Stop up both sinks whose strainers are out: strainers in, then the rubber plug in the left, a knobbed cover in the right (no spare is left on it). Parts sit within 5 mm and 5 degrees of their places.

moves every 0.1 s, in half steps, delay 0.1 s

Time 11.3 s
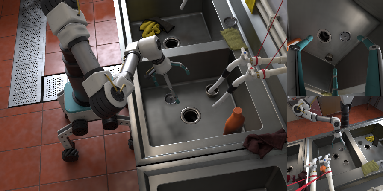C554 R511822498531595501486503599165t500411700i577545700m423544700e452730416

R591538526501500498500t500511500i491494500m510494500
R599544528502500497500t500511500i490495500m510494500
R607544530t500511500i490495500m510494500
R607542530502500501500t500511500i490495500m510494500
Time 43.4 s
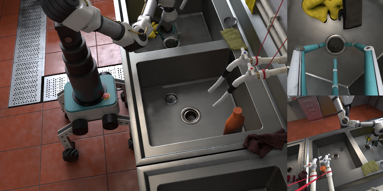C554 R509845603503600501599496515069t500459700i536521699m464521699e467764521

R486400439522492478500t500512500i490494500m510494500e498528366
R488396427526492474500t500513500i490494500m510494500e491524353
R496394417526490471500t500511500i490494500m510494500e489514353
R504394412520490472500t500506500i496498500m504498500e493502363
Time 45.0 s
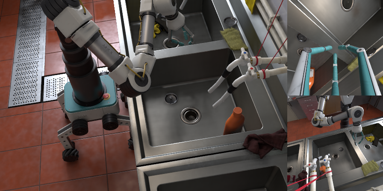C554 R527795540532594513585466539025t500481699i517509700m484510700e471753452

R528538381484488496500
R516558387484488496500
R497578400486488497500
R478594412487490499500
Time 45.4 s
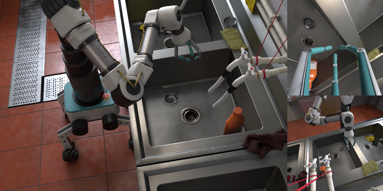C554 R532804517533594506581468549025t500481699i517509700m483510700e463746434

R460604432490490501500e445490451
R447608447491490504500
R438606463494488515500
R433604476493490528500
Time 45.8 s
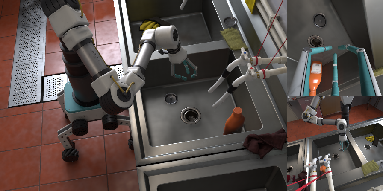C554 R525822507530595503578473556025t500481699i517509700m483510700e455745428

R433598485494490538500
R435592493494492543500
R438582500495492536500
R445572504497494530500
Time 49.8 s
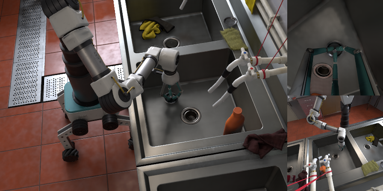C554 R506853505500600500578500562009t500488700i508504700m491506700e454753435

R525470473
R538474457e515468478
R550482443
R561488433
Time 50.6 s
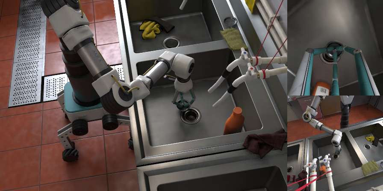C554 R523849486500600500578500562009t500488700i508504700m491506700e458745430

R539516455
R527518469
R514514483
R507508492
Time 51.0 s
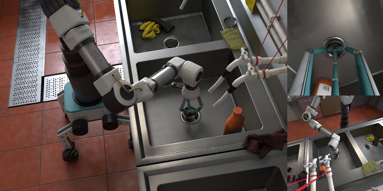C554 R529852480500600500578500562009t500488700i508504700m491506700e459745431

hold
hold
hold
R500510500
R504522498
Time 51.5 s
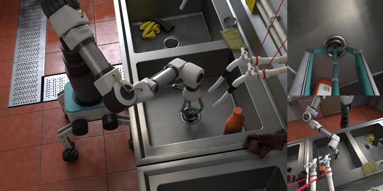C554 R529853480500600500578500562009t500488700i508504700m491506700e459746431

R504528498
R502522501
R499514502
R499506502500500500500
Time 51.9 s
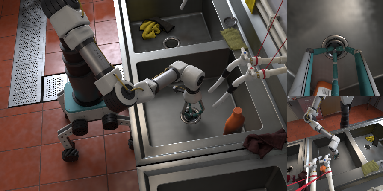C554 R530857479500600500578500562009t500488700i508504700m491506700e460747433

hold
hold
hold
R496498502
R495494504
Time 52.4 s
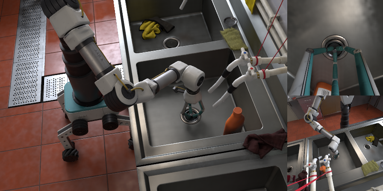C554 R530858480500600500578500562009t500487700i509504700m491505699e460748434

hold
R495496504
R497500505
R498502503
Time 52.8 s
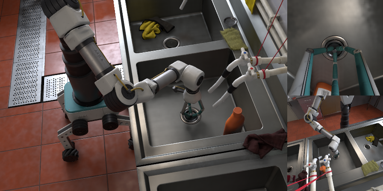C554 R530857480500600500578500562009t500487700i508504700m491505700e459748433

R498502503
R497502501
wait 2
Rt500501500i499500500m501499500
Rt500499500i500499500m500500501
Ri501501500m499501500
Rt500498500i502501500m498501500
Rt500497500i503502500m497502500
Rt500496500i503502500m497502500
Rt500493500i508505500m494504500
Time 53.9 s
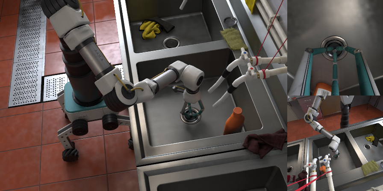C554 R530858480500600500578500562012t500486699i510505699m489506699e460748434

Rt500493501i508505501m493504501
Rt500494501i507505501m493504501
Ri504504501
R497498501t500499500i499500500m501500500
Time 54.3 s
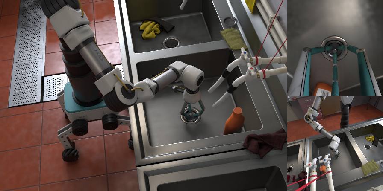C554 R530858480500600500578500562024t500481699i516509699m484509699e460748434

R497494501t500502500i498499500m503498500
R497484501
R498470499
R498460499i501501500m499501500
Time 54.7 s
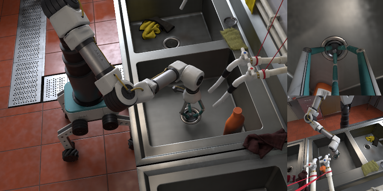C554 R529857480500600500578500562021t500482699i514508699m486508699e459747433

R498458499
R497466501
R497478501
hold
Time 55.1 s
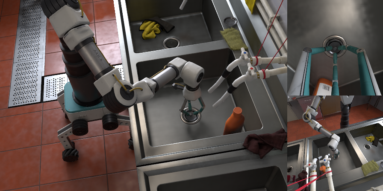C554 R529851480500600500578500562023t500482699i516509699m485509699e459745431

hold
R499496502
hold
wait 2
R492474507500500496500t500494500i506503500m494503500
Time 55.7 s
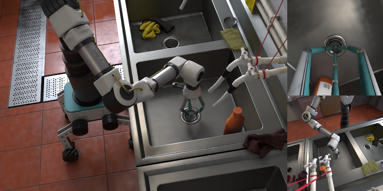C554 R529850480500600500578500562023t500482699i516509699m485509699e459745430

R482448511500500491500t500488500i510506500m489506500
R471416518500500484500t500484500i514508500m486508500
R461396524498500478500t500483500i515509500m485509500
R450382532499500474500t500483500i515509500m485509500e461446439
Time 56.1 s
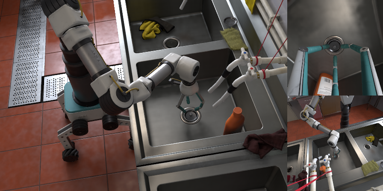C554 R527841482506600500578495562052t500467699i528516699m472516699e457742426

R445378533499500469500t500483500i515509500m485509500
R446386534500500472500t500485500i514508500m486508500
R452398532499500477500
R462418527500500484500
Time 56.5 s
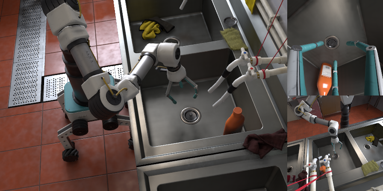C554 R520822487522597499577483562095t500446699i546527699m454527699e450734417

R470440520499500490500
R481464512
hold
hold
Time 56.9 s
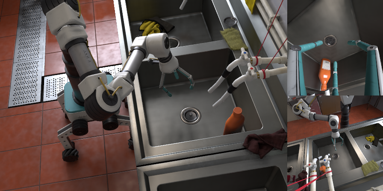C554 R516813490528596499575479562100t500444699i549528699m451528699e448730414

hold
hold
hold
hold
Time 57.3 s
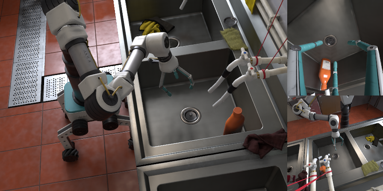C554 R516812490528596498575479562100t500444699i549528699m451528699e448730414

hold
hold
hold
hold
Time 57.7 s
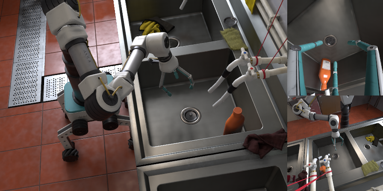C554 R516812490528596499575479562100t500444699i549528699m451528699e448730414

done
